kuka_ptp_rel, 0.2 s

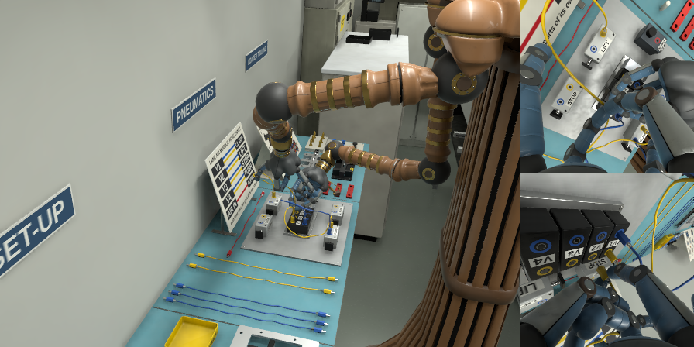R joints 28 -12 -2 101 50 -84 -87, 528 -207 110, 41 66 -63, 33 54 78, 0, tips 0 28 137, 14 -1 179, 0 -23 93, -13 0 180. L joints 6 79 -120 87 -99 39 -14, 576 -199 194, -1 -35 -94, -18 -92 34, 0, tips 0 7 164, 116 0 177, 0 -8 163, -127 0 172. Torso joints 655. Base. Camera 252 1447 1071, 22 -87 -44, -97 -26 2

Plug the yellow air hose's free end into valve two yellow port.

R: PTP_REL {A1 -0.25, A2 0.53, A3 -0.20, A4 -0.44, A5 -0.98, A6 -0.52, A7 1.29}
L: PTP_REL {A1 -0.06, A2 -0.28, A3 -0.09, A4 -0.38, A5 0.01, A6 -0.14, A7 -0.26}
